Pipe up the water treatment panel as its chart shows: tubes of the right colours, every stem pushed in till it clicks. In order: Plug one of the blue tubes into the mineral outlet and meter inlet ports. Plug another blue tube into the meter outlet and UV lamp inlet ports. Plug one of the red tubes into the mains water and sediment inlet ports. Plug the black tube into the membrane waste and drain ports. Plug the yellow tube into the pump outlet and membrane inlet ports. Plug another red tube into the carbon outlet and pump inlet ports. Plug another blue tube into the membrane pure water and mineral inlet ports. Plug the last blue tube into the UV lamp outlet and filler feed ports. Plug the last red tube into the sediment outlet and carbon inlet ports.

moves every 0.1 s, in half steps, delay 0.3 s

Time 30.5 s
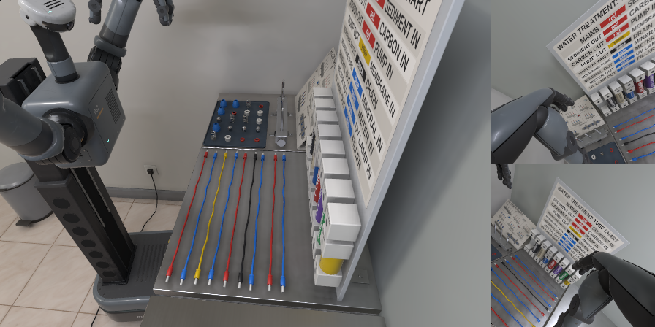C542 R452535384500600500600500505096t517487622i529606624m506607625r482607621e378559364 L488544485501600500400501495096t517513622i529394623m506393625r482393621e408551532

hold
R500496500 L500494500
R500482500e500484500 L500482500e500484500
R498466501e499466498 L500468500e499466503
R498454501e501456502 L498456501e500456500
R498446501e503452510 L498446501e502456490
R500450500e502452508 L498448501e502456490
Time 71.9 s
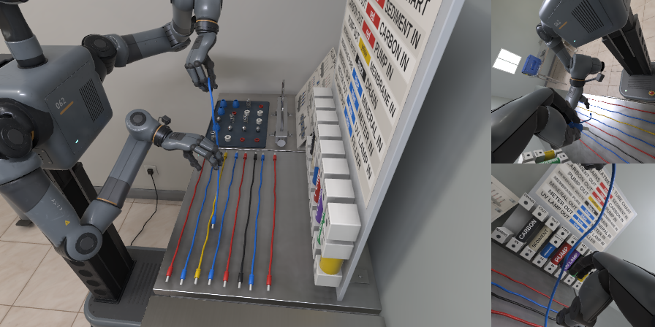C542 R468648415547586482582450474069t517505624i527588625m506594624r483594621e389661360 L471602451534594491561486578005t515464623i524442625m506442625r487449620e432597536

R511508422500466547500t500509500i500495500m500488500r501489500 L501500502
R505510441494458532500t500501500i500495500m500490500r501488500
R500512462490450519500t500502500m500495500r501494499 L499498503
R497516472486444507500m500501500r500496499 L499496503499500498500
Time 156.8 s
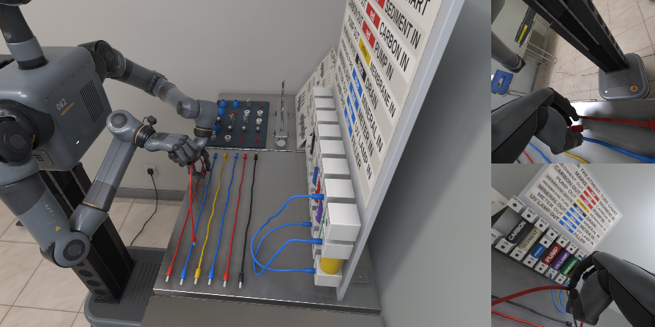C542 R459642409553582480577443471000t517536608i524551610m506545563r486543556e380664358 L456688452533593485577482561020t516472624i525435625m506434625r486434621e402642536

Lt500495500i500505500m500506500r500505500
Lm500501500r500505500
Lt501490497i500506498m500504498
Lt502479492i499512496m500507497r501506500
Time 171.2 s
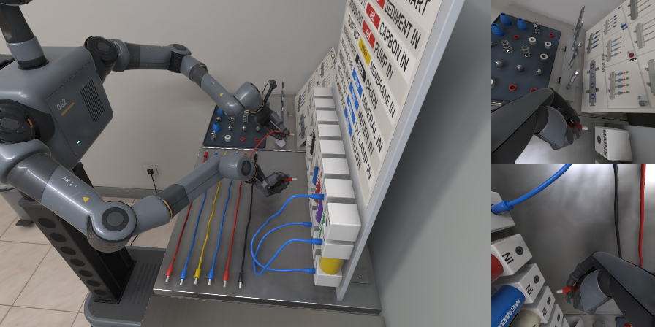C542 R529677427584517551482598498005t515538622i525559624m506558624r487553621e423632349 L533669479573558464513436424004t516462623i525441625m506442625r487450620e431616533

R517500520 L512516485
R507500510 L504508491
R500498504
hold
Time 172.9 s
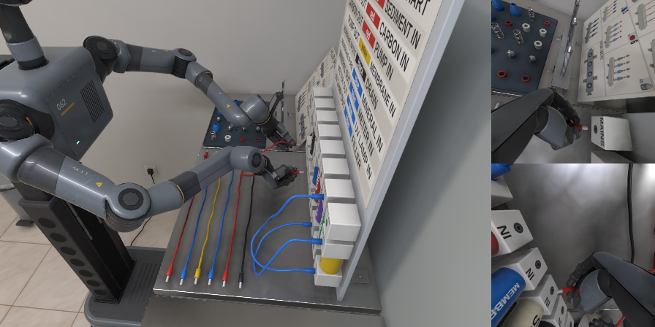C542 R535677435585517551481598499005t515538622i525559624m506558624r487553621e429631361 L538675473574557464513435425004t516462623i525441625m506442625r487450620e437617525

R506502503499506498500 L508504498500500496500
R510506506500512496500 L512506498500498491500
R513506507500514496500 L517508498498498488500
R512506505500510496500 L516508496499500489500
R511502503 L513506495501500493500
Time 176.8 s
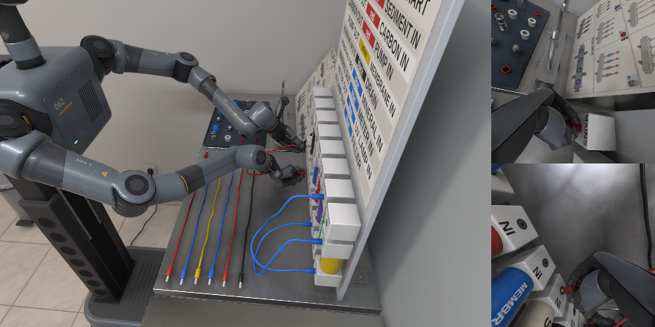C542 R542679436589514542484599500003t514539622i525559624m506559625r487553621e431630371 L547677471580550465508434425003t512460622i524442625m506440626r487453619e441618517

R521502498 L506500499
R522504500
hold
hold
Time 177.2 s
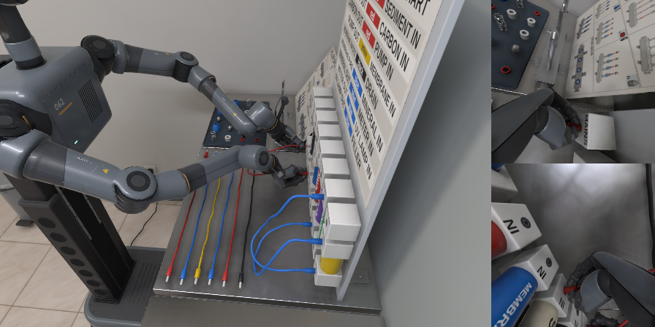C542 R544679435589514542484599500003t513540621i525559624m506559625r487553621e431629373 L547677471580549465507434425003t513460622i524442625m506440626r487453619e441618518

R518502500
R513502500 L504500500
R504502500 L503500501
R498500501 L502498499
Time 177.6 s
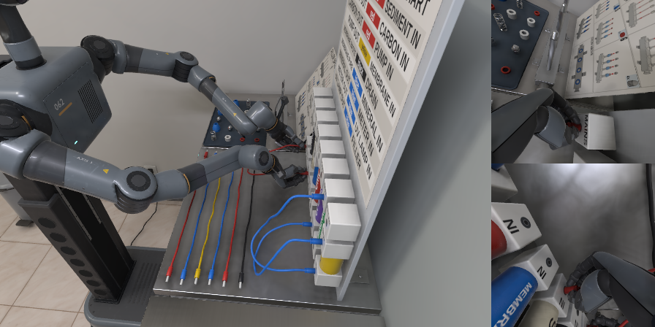C542 R544679435590514542484599500003t512540621i525559624m506559625r487553621e431629373 L547677472580549464507434425003t513460622i524442625m506440626r487453619e441618518

R494500501 L500498500
R493500499 L500498500
R494500501 L500498500500500500500
hold
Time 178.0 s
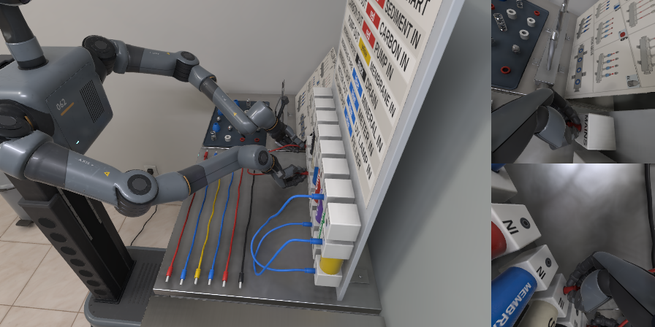C542 R544679435590514542484599500003t513540621i525559624m506559625r487553621e431630371 L547677472579549464507434425003t513460622i524442625m506440626r487453619e440618519

hold
R498498501500500500500
hold
hold
hold
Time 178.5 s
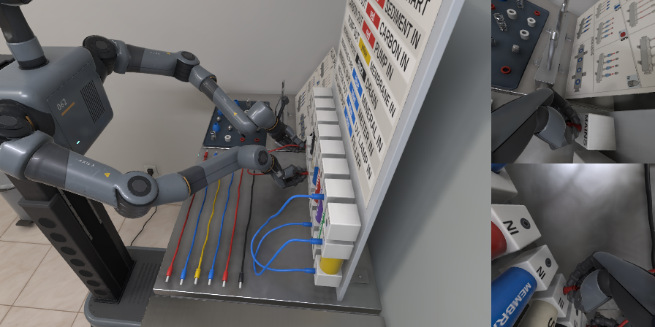C542 R543678435590514542485599500003t514540621i525559624m506559625r487553621e431630370 L547677472579549464508434425003t513460622i524442625m506440626r487453619e440618519

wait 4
Rt507526488
Rt505515494i499490496m500495497r500504501
Rt504497500i500502499m500505499r499508500
Rt503486502i501509500m500511500r499512500
Rt503483502i501510500m500509499r499510499
R499500498i501509501m500506500r499512499
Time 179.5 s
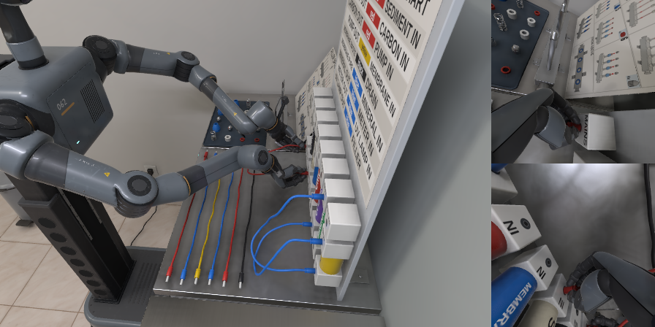C542 R543678435590514542485599500003t514539622i525559624m506559625r487554621e431630370 L547677472579549464508434425003t513460622i524442625m506440626r487453619e440618519

Rt500495501i500503501r499510500
hold
Rt500501500
hold
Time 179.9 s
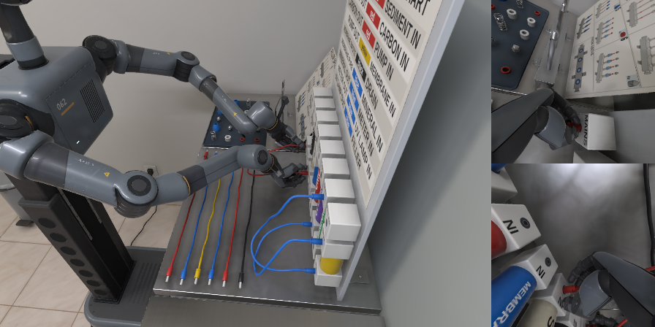C542 R543678435590514542485599500029t517524623i526570624m506569624r486568620e431630370 L547677472579549464508434425003t513460622i524442625m506440626r487453619e440618519

Rr500499500
Rr500498500
Rr500498500
Rr500497500
hold
Rr500498500
hold
Lt508473488r500499500
L502498499t506483493i499512495m500509495r500495501
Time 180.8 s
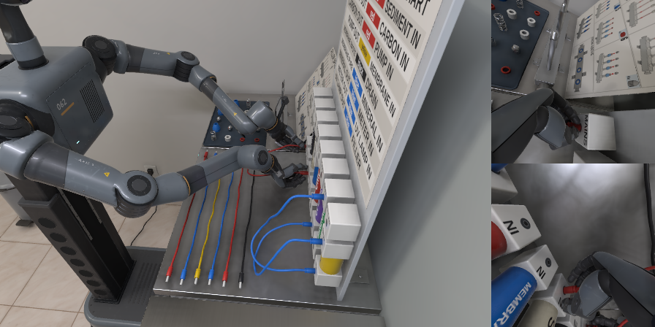C542 R543678435590514542485599500030t517524624i526570625m506570625r485571621e431630370 L547677472579549464508434425003t513460622i524442625m506440626r487453619e440618519

Lt505500500i500500499m500500498r499488502
Lt504511501i501493500m500494499r499484502
Lt504512502i501493500m500495499r499487501
L502500499t502511501i501493500m500497499r499492500
Lt501506501m500499499r500497500
L500502500t501506501i500499500
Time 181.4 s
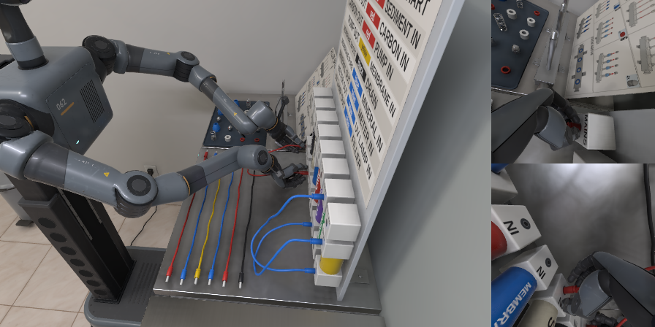C542 R543678435590514542485599500030t517524624i526570625m506570625r485570621e431630370 L548677471579549464507434425009t516463622i525440624m506437625r486441621e440618519

L496502500i500501500m500501500
L487502500t502505501r500501500
L476502501
L471500504t500499500
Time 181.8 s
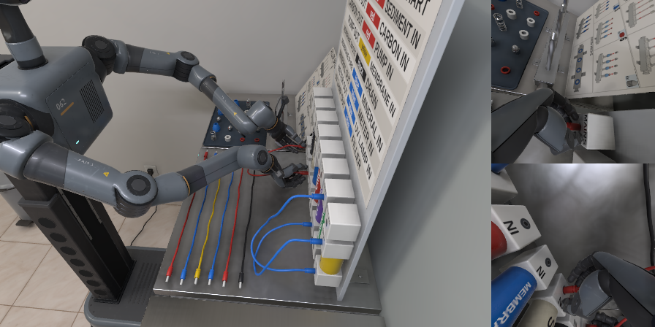C542 R543678435590514542485599500030t517524624i526570625m506570625r485570621e431630370 L547677472579549464507434425021t516470623i525433624m506434624r486434621e440618519

L471500504t499497500
L477502503
L485502501
L493500499
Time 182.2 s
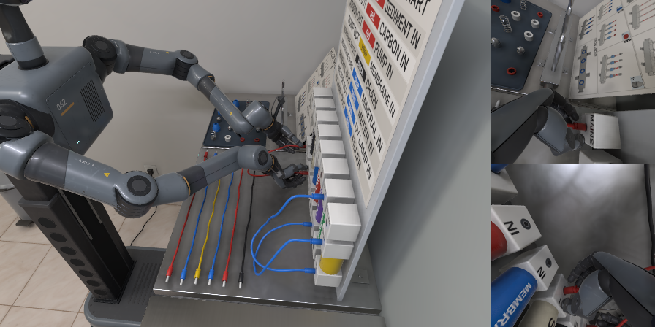C542 R543678435590514542485599500030t517524624i526570625m506570625r485570621e431630370 L543677472580549464507434425024t518475624i525434624m506435625r486435621e438618522

L497500499
hold
hold
Lt500496500i500502500m500503500r500503500
